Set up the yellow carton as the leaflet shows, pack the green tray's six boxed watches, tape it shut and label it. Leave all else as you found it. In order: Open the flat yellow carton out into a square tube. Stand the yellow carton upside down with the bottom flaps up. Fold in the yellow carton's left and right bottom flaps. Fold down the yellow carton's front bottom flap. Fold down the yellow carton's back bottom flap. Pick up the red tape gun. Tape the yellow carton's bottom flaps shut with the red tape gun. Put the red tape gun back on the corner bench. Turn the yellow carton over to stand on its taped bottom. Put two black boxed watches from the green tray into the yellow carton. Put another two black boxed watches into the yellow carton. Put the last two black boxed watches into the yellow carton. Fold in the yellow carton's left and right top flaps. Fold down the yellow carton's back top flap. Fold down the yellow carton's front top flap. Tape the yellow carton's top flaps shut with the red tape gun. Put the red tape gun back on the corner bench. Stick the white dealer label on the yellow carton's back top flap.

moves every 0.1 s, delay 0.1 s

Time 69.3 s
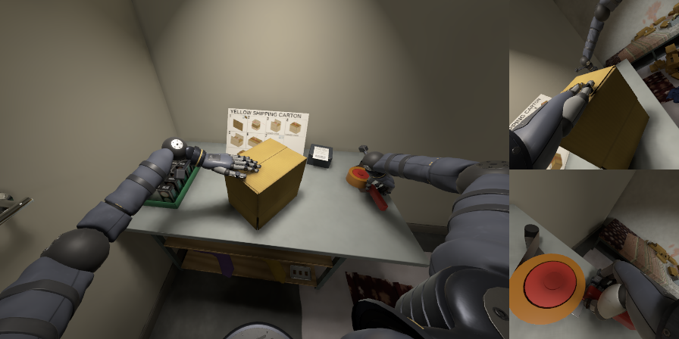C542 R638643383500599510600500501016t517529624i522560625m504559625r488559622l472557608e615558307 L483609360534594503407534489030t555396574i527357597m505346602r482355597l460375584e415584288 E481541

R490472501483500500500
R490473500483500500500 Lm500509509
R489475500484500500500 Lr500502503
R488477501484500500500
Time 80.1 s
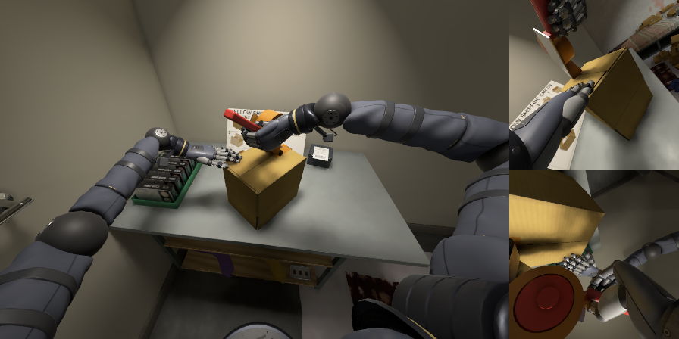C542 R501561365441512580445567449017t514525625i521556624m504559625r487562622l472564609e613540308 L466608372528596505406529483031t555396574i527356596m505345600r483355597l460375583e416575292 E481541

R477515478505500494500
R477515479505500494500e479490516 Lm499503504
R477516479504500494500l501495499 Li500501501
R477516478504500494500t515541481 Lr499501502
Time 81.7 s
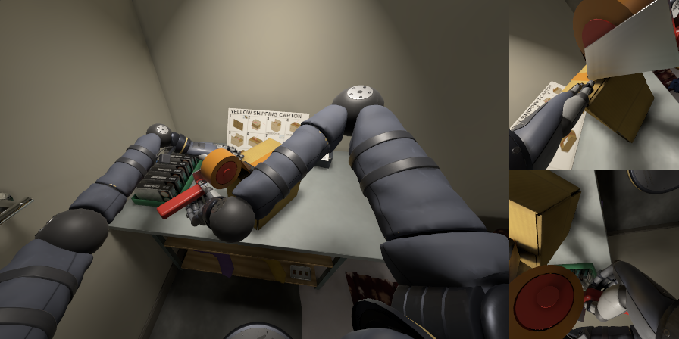C542 R465589330445502584490599492017t514526624i521557625m504559625r487562622l473565609e549533333 L469604372526596505405527483028t555396574i527358598m504349605r482356598l460375584e418573293 E481541

R493517492505500494500e470507496 L542498506499500508500m500497497e529481513
R498506497e491503499 L532505505499500507500i500499498e523483509
L517511503i500498497m500499498e514490505
L507514502m500498497e505499500
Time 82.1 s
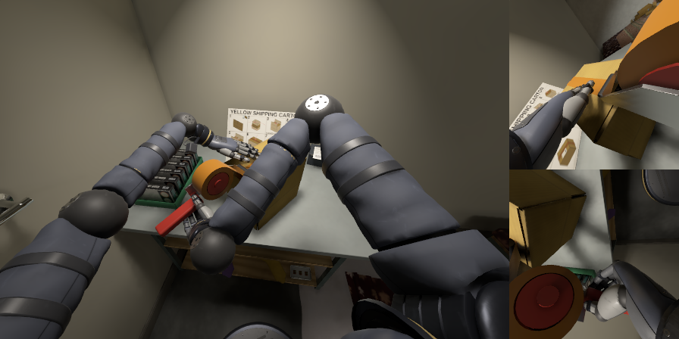C542 R461596326445499584502600502017t514526624i521557625m504559625r487562622l473565609e534536332 L484603374515599503403515482029t555396574i526359600m504346602r482355597l460375583e430565298 E481541

Rt516541481 L500510501i500498498m500500499e499501499
L499508500i500498498m499502502
Li500499498m499501501
Li500499498m499502502
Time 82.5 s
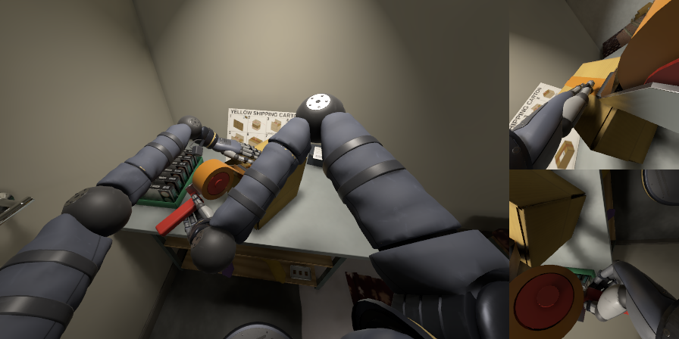C542 R461596327445499584502600502017t515526624i521557625m504559625r487562622l473565609e534536332 L486605375516599503403516482031t555396574i527356597m505345600r482354597l460375583e431565298 E481541

R500502500499500502500 Lm499501501
R497507497502501498500 Li500499498m499503502
R494512494504501495500 Lm499502501
R493515492505502493500 Li500499497m499503502r500501500
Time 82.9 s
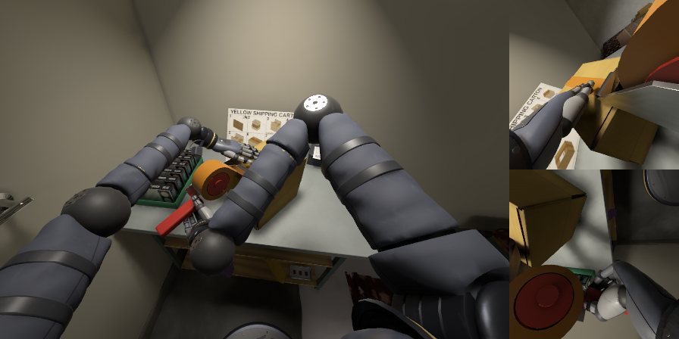C542 R461597326446498584504600505017t515526625i521557625m504559625r488562622l473564609e531536331 L486605375516599503403517482031t555396574i527357597m505345600r482354597l460375583e430565298 E481541

R494516492506502492500e473518493 Li500499497m498502500
R495517494508502490500e476526494 Lm498503501r500500499
R496517497509502488500t514540482i499491497m500491496r500492496l500494499e479529494 Li500498496m498502500r500501501
R497517498509503488500e481530493 Li500500497m499504503r500500501
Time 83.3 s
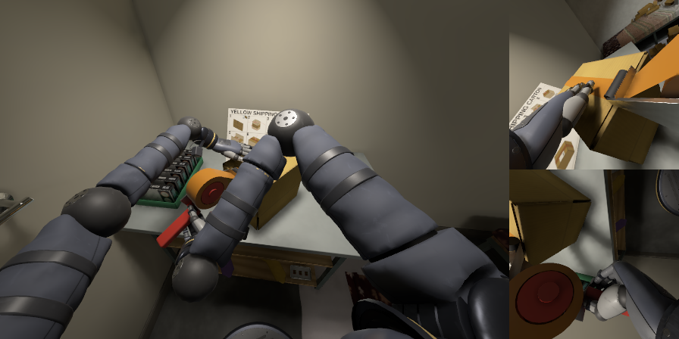C542 R458603323447496585519597516017t516527624i521558625m504560626r488562622l473564609e519543328 L486605375516599503403517482031t555396574i527355595m505344598r482354596l460375583e430565298 E481541

R497517498508503488500e483528493 Li500501500r500500501
R499518499508502489500t512538482i499488495m501490495r501493497l501494498e488529493 Li500502503r500501502
R501518501507502490500e493528495 Li500499501m498504505r501502503
R502519502505502494500t510536483i500486495r501494498e499530497 Li500499500m499504506r501503504
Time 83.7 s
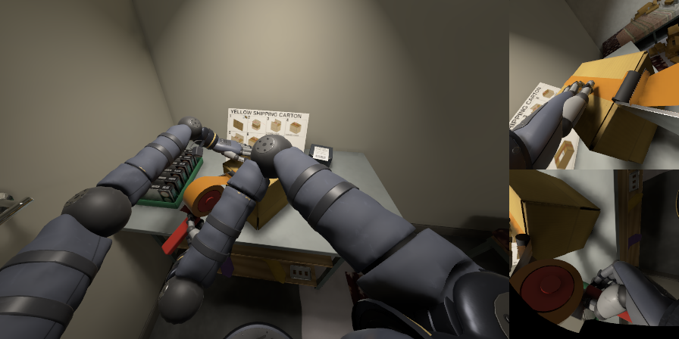C542 R457611322449494586539588529016t518529624i520560626m503560626r487560621l472561609e511555325 L486606375516599503403516482031t555396574i527356594m504344596r482353595l460375583e431565298 E481541

R502519502502501497500e504528499 Li500500501m499505507
R502518502e509527501 Li500503504r501505505
R502517503t503533485i499480493m500489495l500502502e511526501 Li500502503m501506508
R502517503t494528487i499474490m500492496r500500501e511525500 Lm502506508r501504504
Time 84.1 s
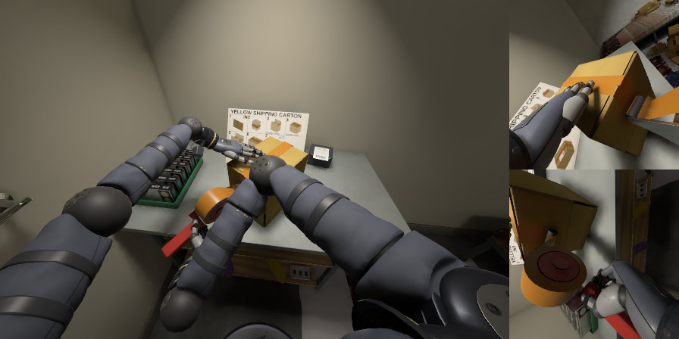C542 R457619322450494587546583532011t530536622i520566627m504558624r488555619l473557607e511567323 L486605375516599503403516482032t555396574i527355594m502344597r482353596l460375583e431565298 E481541

R500516501501500500500t485524489i501476491m500498499e509525498 Li500502502m502506508r501503503
R500517500501500499500t483523489i502473490m501498499l500499500e508525496 Lm502505506
R500516500t481523489i503477492r500499500e508522496 L498505499i500502502m503506507r501503503
R501510501t480524488e505513497 Lm503507508
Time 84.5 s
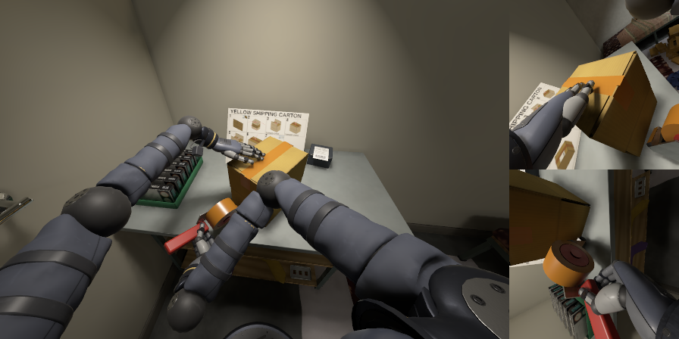C542 R457626322451494587545583532004t536539621i518566626m504551621r488555620l473559609e515579322 L486605375516599503403516482031t555396574i527356596m502344599r482355597l460375583e430565298 E481541

Rt479525488l500499500 Li499502503m503507508r501503504
R500499500501500499500t478525488i503476492r500499500 Li499502503m503508509r500504504
Rt477525488i503475491m500496498r500499500 Lm504508509r500503504
R500499500499500499500 Lm504509510r500503503
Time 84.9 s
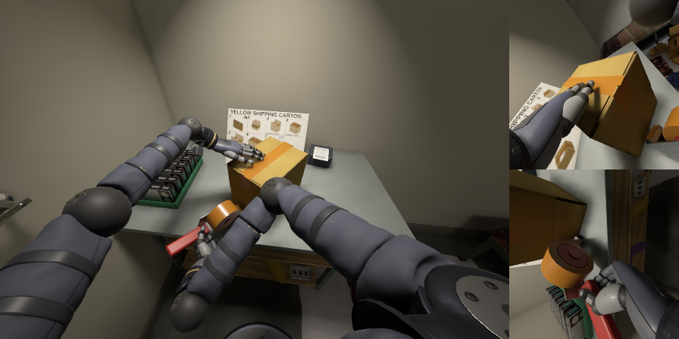C542 R458629322451493587545583532006t534539621i517566626m505552622r488554620l473558609e517582322 L486605375516599503403517482031t555396574i527356597m503345599r483355597l460375583e430565298 E481541

R500498500493499501500t477526487i501475491r500499500l500499500e512503505
R500497500487498503500m501492496r500499500 Li499501501m504509510
R500497500483497504500i500473490m501491495e518489513
R499497501483496504500e513476515 Lm504510510r500503503
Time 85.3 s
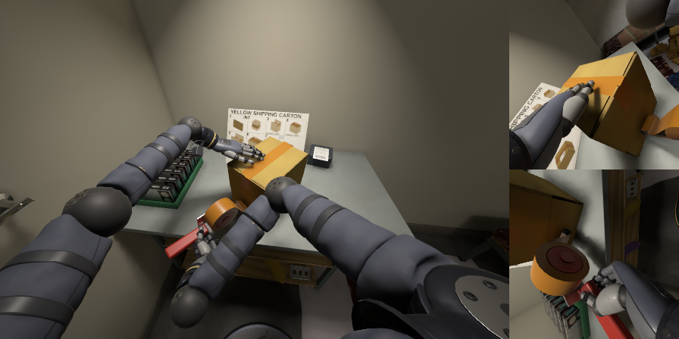C542 R457629322450501586543587523011t529536623i520566627m504556624r488553620l473557609e521583323 L486605375517599504403517482030t555396574i527357597m503345600r483356598l460375583e430565298 E481541

R499497501483496504500e514473515
R499497500482497504500t481528486i499475490r500499500l500499500
R500497501482497504500 Lm505510510r500502503
R500497502483497505500e528494510 Lm505510511
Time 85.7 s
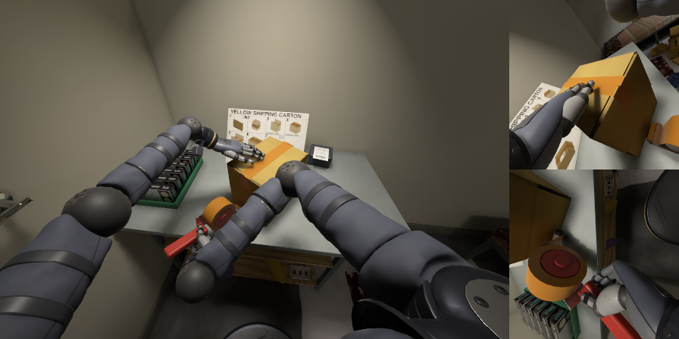C542 R457629322445520581535594501012t527535623i521566627m504557624r488553620l473557609e528574329 L486605375517599504403517482030t555396574i527357597m504346601r483356598l460375583e430565298 E481541

R499497504483498506500 Lm505511511
R498497506483499507500i499476491m501487493r500499500l500499500 Lr499502502
R498498507483499507500
R498498507483500507500t486531485i499479492m500487493r501496498 L498504498m505511511
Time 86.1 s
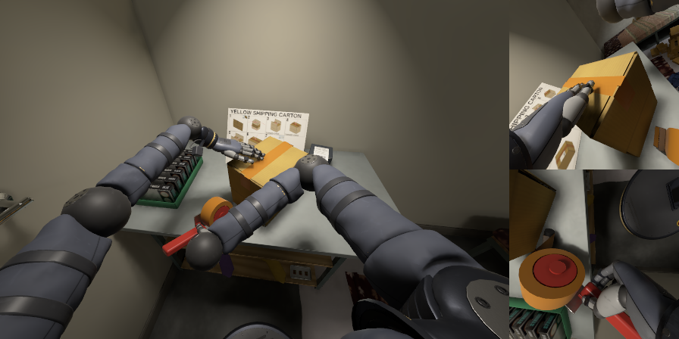C542 R456628323440535572527594477014t522532624i521563626m505559624r487554621l473556609e540573332 L486605375517598504403517482030t555396574i527357597m504346601r483356598l460375583e430565298 E481541

R497498506483500508500t487533485i500481493m499487494r501495498 L497495498r499501501
R497496506483500508500i500483494r501493497l498500500 L494485499499500503500m505511511e496484501
R498490504484500509500i499485495m501486493 L482483499500499501500i500500499r500499499e485485499
R498483502485501511500t492536484i498488496 L468485500501498497500i501499499m501507506e475491495
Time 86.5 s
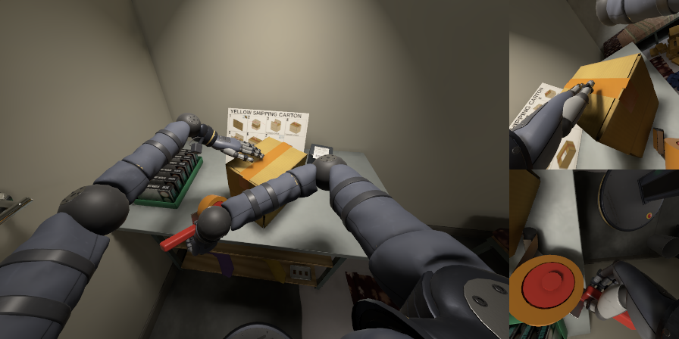C542 R455628325435545562516587454016t515528625i522559625m503558624r487557622l472557609e551574333 L485602375516599503403516481026t555396574i526357598m508353608r482357599l460375583e429562298 E481541

R497479500485502512500 L457490500501497495500m497494494r500498498
R496477501485503512500 L453493501501496494500m496491492r500499499
R498477501486505512500 L453496501501496493500m496490491
R500479502487506513500 L457497501501497494500m498495495
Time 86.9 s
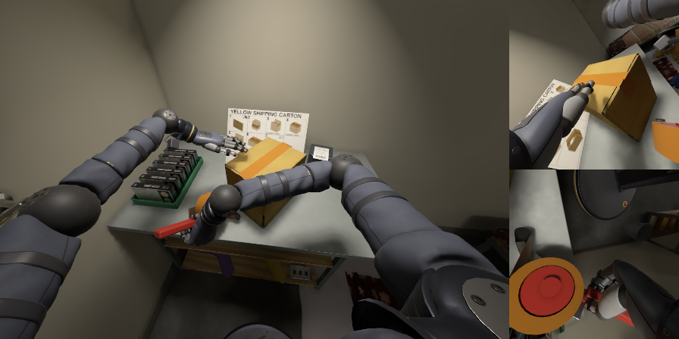C542 R454620325429546554501576435016t513527625i521558625m504558624r487558622l471557610e561573333 L469597375521598505405522477027t555396574i527356597m507352607r482355597l460375583e418561295 E481541

R501481502488507513500l502498499 L473498500501498497500
R502482503489508514500
R504482503489508514500 L501499499500500500500
R506482505490508514500 L501500500
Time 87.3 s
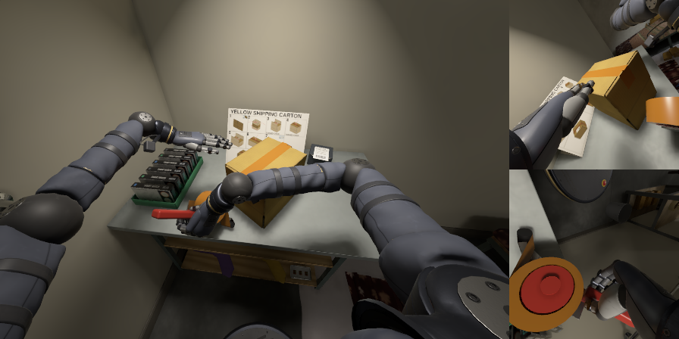C542 R454611326426542553480562424016t514527625i521558625m504558624r487558622l472557609e569576331 L458596376527596508407528475029t555396574i527356597m505347603r482355598l460375583e412563292 E481541

R508481506492509514500
R510480507493509515500
R512478508493509516500i500486494m501486492
R512479507494509514500 L501499499
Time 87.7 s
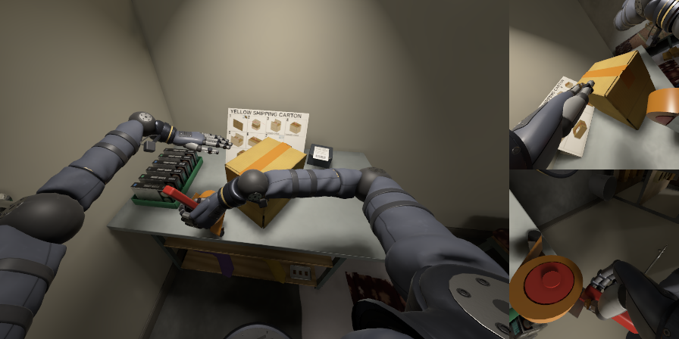C542 R457603329425534557459544420016t515528625i521560626m504558624r487556622l473556609e579580326 L458596376527596507407528475030t555396574i527356597m505347602r482355598l460375583e412563292 E481541

R507486504497506509500
R502495501499502503500i499487496r502492497
hold
hold
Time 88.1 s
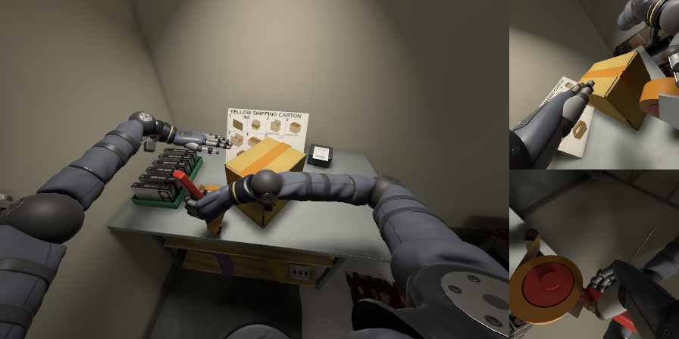C542 R460597331426527562447532422016t515528625i523560625m505558623r487556622l473556609e585583323 L458596376527596507407528475030t555396574i527356597m505347602r482355598l460375583e412563292 E481541

hold
hold
L501499498
R500498498 L500498498
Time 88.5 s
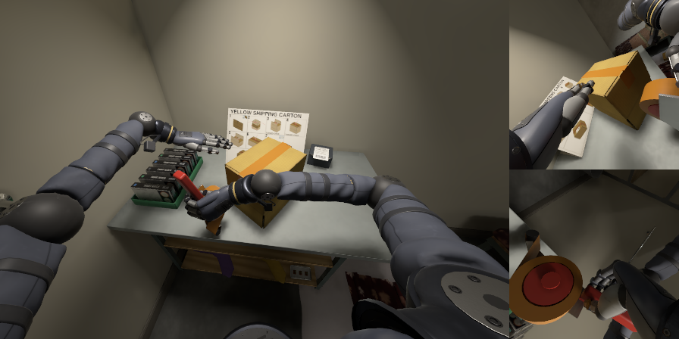C542 R460597331426527562447533422016t515528625i523560626m505558623r488556622l473556609e585583323 L458596376527596507407528475030t555396574i527356597m505347602r482355598l460375583e412563292 E481541

L500499498
hold
hold
hold
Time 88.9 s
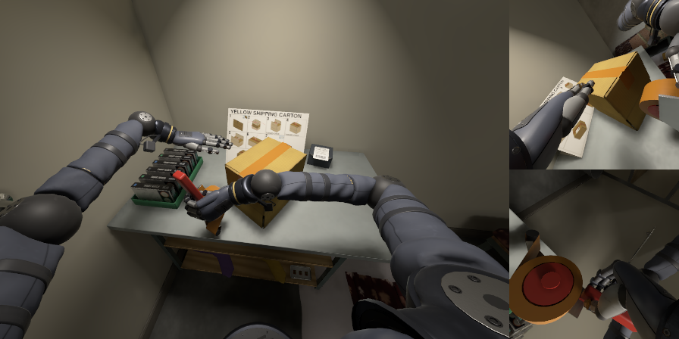C542 R460597331426527562447533422016t515528625i523560626m505558623r488556622l473556609e585583323 L458596375527596507407528475030t555396574i527356597m505347602r482355598l460375583e411563292 E481541

R506473497501501500500e503487504
R511447495502502500500e505473508
R513433494503502500500e505465510
R513435494503501500500e504466508
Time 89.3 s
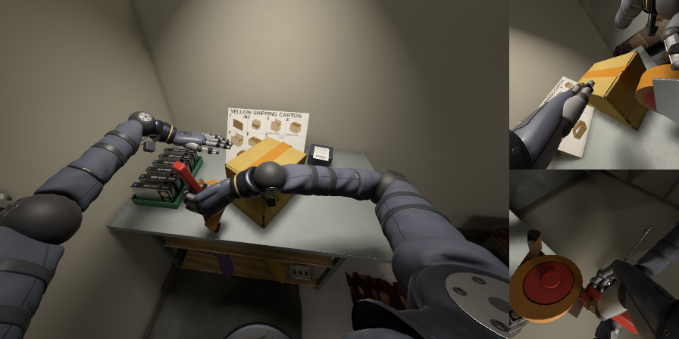C542 R462586330427526563446533423016t516528625i523560626m505558623r488556622l473556609e587577324 L458596375527596507407528475030t555396574i527356597m505347602r482355598l460375583e411563291 E481541

R514436496503501501500e504466505
R517438498503502500500e507464503
R526443503503501500500
R537450509504500499500
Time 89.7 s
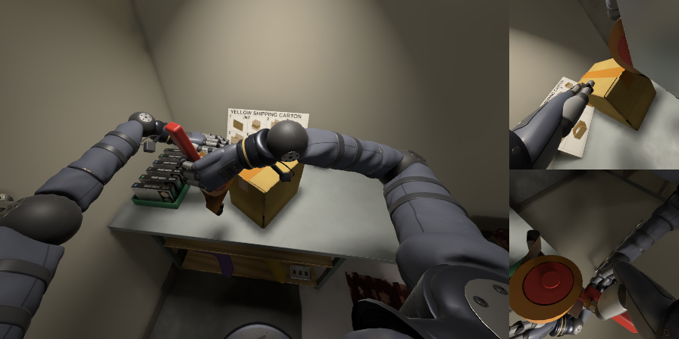C542 R469560328428524565444536425016t516528625i523560626m505558623r488556622l473556609e589563326 L458596375527596507407528475030t555396574i527356597m505347602r482355598l460375583e411563292 E481541

R549463517504500499500
R556475522504499498500
R559483526504499498500
R559485527505498497500
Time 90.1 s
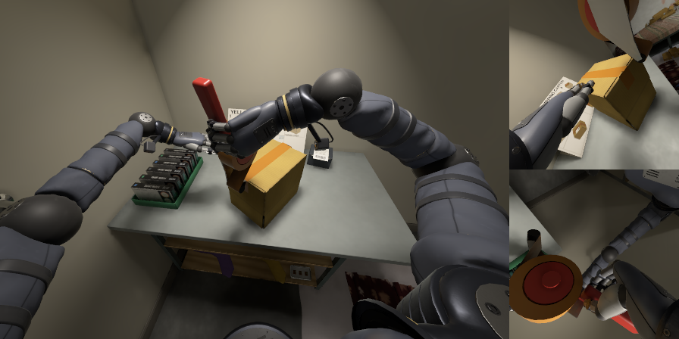C542 R488544334428522566445540427016t516528625i523560626m505558623r488556622l473556609e604556318 L458597375527596507407528475030t555396574i527356597m505347602r482355598l460375583e411563292 E481541

R559490527504497497500i498487495m500486492r501492496
R560495526504496496500
R561502525504495496500
R562509525504493495500t492535485i499486495m502485492r501494497
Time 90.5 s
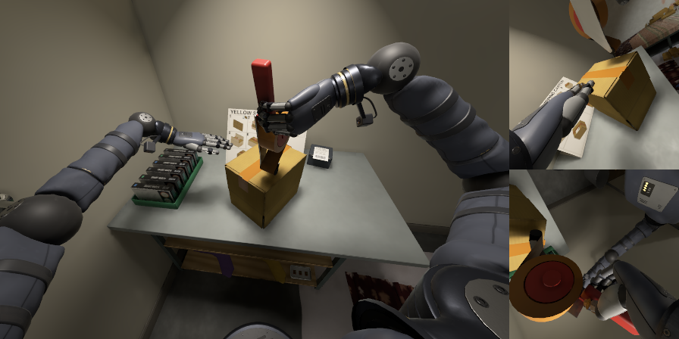C542 R513539344426521564450546427016t516528625i522560626m503557623r488555621l473556609e618556303 L458597375527596507407528475030t555396574i527356597m505347602r482355598l460375583e411563292 E481541

R562514525504491494500
R561517524503491494500
R560519524503491494500m499487493
R558521525504491492500
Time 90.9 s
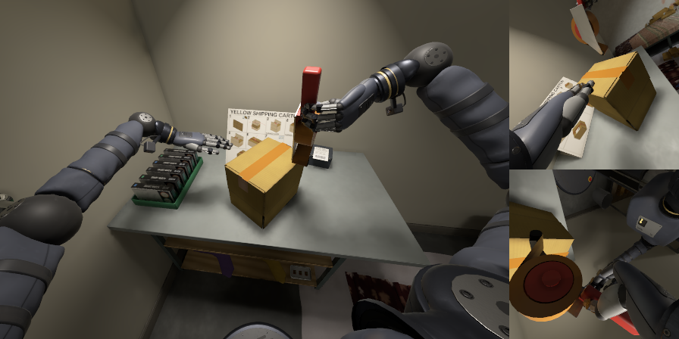C542 R538543354420523555463553424016t517528625i522560626m507557623r488555621l473556609e625555292 L458596375527596507407528475030t555396574i527356597m505347602r482355598l460375583e411563292 E481541

R550528529504491487500
R539536532504491482500
R528547531505491480500
R522554527506490481500
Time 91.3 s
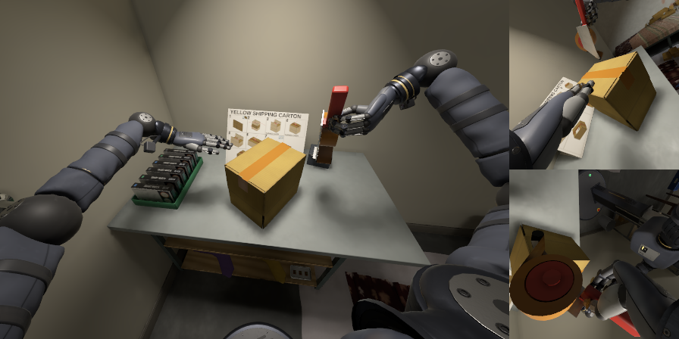C542 R559555365417534545483561423016t517528625i522560626m506557623r488555620l473556609e622557296 L458596375527596507407528475030t555396574i527356597m505347602r482355598l460375583e411563292 E481541

R521560519506488485500
R523561512506486488500
R527559506506482490500e498508502
R530552503506478491500m499486492r500496498e496506505
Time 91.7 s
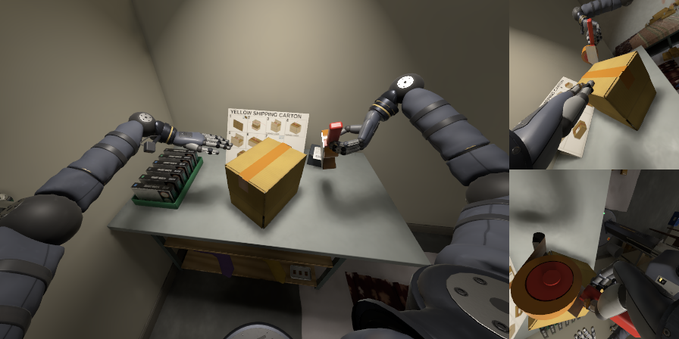C542 R569579373419548534510568427016t517528625i521560626m506557623r488554620l473556609e619561301 L458597375527596507407528475030t555396574i527356597m505347602r482355598l460375583e411563292 E481541

R532539503505476490500e492504510
R533528503505475488500
R533519504504476487500t492535484i499485494m502485491e489493515
R533513505503477486500e490485513
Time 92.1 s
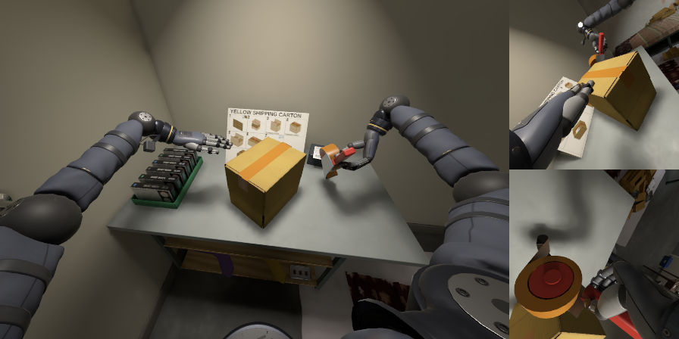C542 R583597373418557509542569441016t516528625i521561626m502556622r488554619l473556609e616563305 L458596375527596507407528475030t555396574i527356597m505347602r482355598l460375583e411563292 E481541

R533508506502478484500e489481515
R534505506501479483500e488484515
R533501508501479482500e488486513
R533500508501480481500e489491512
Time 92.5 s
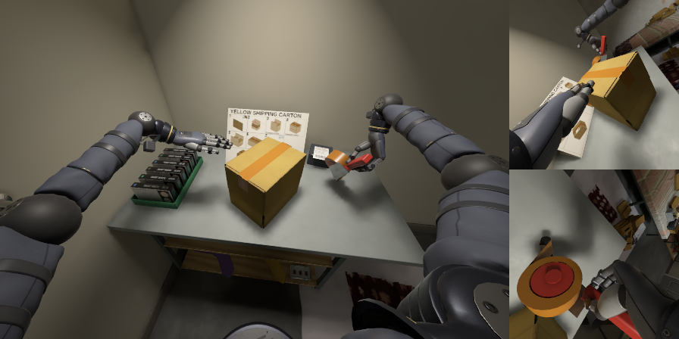C542 R597602375433573485572558461015t516528625i520561626m501556621r488553619l473556609e611557311 L458596375527596507407528475030t555396574i527356597m505347602r482355598l460375583e411563292 E481541

R532498509501480480500t492535484i500483494m504485492r501499500e491494509
R531497509500481479500e492495508
R531496510500482479500e494495506
R531495510500483478500t492536484i500486495m501487494e494495504
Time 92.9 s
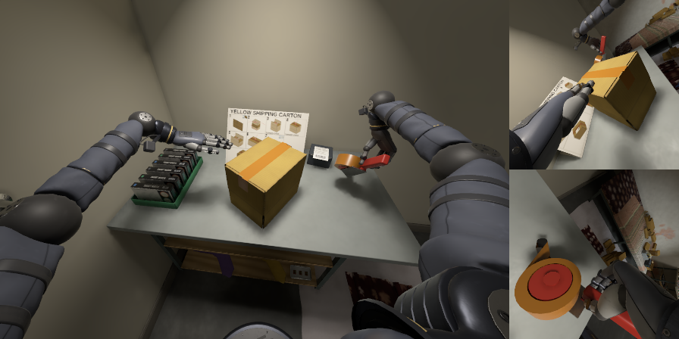C542 R612603377463587468593534485016t516527625i521560626m504557622r488554620l473556609e606554316 L458596375527596507407528475030t555396574i527356597m505347602r482355598l460375583e411563292 E481541

R531495510499484478500
R528495509499485479500i499489496
R518496506500490486500i499490496m498488494l499499500
hold
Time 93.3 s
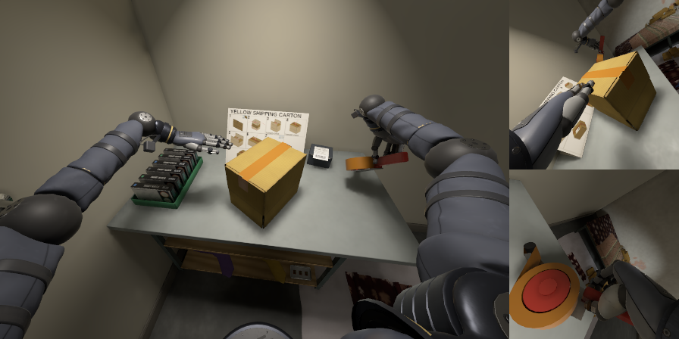C542 R627602381499592460600505507016t513527625i522558626m507557623r489556620l473556609e604552317 L458596375527596507407528475030t555396574i527356597m505347602r482355598l460375583e411563292 E481541

hold
Rt497536484i499488495m501485492r500495498
hold
R499498500501500501500
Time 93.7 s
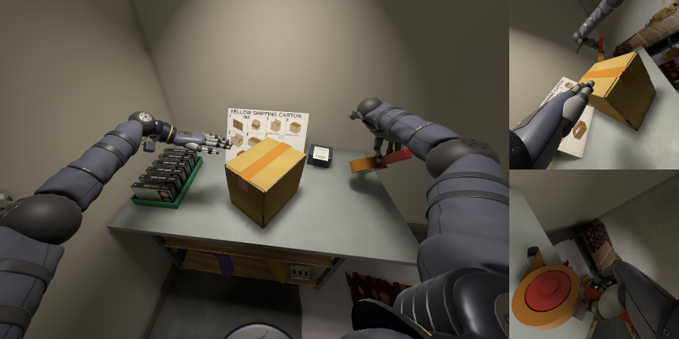C542 R629601382505592461599500511016t511527624i521559625m502557623r488556621l471555609e604552317 L458596375527596507407528475030t555396574i527356597m505347602r482355598l460375583e411563292 E481541

R500506500
R500521499t498537485m504484492l501500500
R500532499501501500500
R500535500
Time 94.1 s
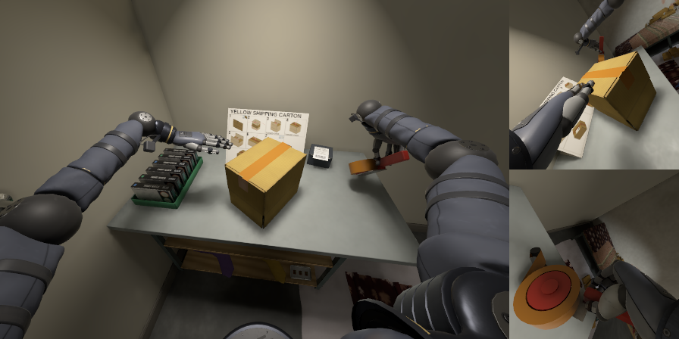C542 R629606382504592461599500511016t511527624i520559625m501557622r488556620l472555609e605554317 L458596375527596507407528475030t555396574i527356597m505347602r482355598l460375583e411563292 E481541

R501534500502501501500t500537485
R504532499506501501500
R508530499510501501500
R513529498515501502500
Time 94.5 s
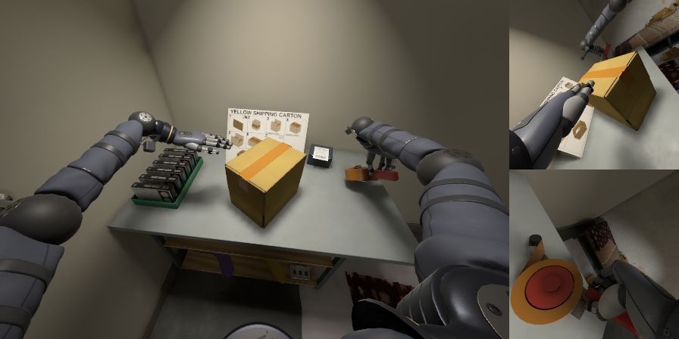C542 R630621382504594465600500509016t511526625i520558625m501556622r488555620l473555609e605560317 L458596375527596507407528475030t555396574i527356597m505347602r482355598l460375583e411563292 E481541

R514527499517500503500t501538484i500490497m504485491
R515526499518500503500
R512525500517500503500
R509523500516500502500
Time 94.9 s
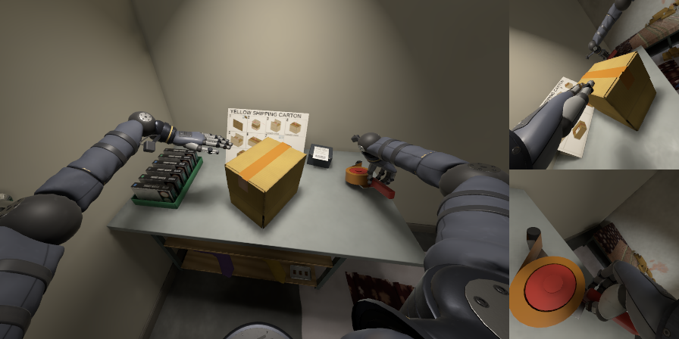C542 R635633383501599488600500509016t511526625i521558625m500556622r488555620l473555609e613562308 L458596375527596507407528475030t555396574i527356597m505347602r482355598l460375583e411563292 E481541

R507520500514500502500t502538485
R506519499513500502500
R504514498509500501500t503538484
R501506499504500501500
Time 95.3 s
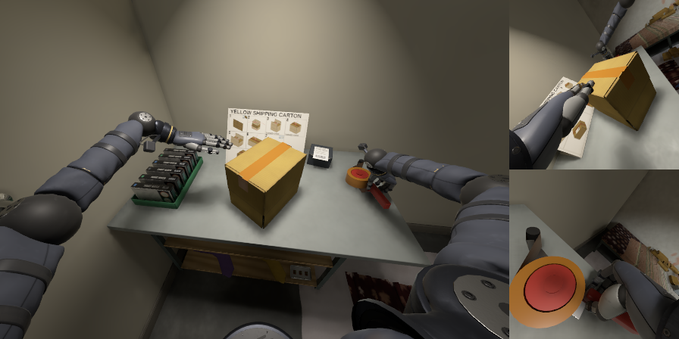C542 R639642383499599511600500509016t511526625i521558625m501556623r488555620l473555609e619563301 L458596375527596507407528475030t555396574i527356597m505347602r482355598l460375583e411563292 E481541

R500501500
hold
Rt504537485i499488496
hold
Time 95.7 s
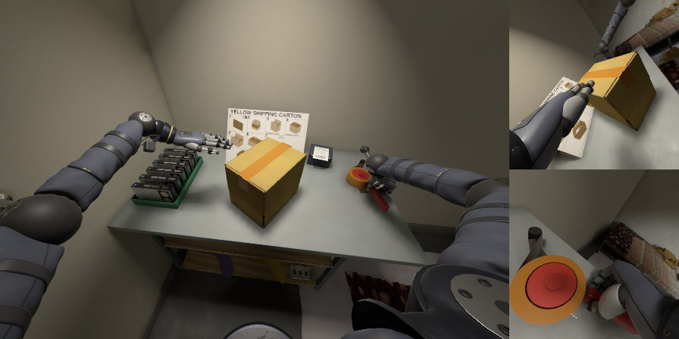C542 R639644383498599515600500509016t511527624i521559625m501557623r488556620l473555609e620563300 L458596375527596507407528475030t555396574i527356597m505347602r482355598l460375583e411563292 E481541

hold
R499500500
hold
hold
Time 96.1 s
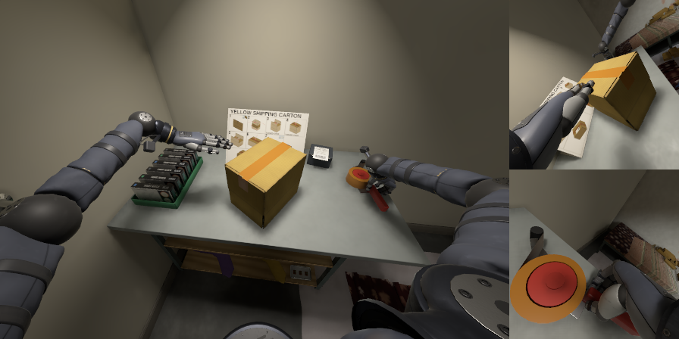C542 R639644383498599515600500509016t512527624i520559626m501556623r488555620l473555609e620563300 L458596375527596507407528475030t555396574i527356597m505347602r482355598l460375583e411563292 E481541

hold
Rt502520495i500494498m503492496r500498499
Rt499500500i500499500m500499500r500501500
Rt500499500i500501500m499501500r500502500l500502500
Rt499498500i500503500m499503500r500503500l500503500
Rt500497499i500504499m499504499r500504500l500505500
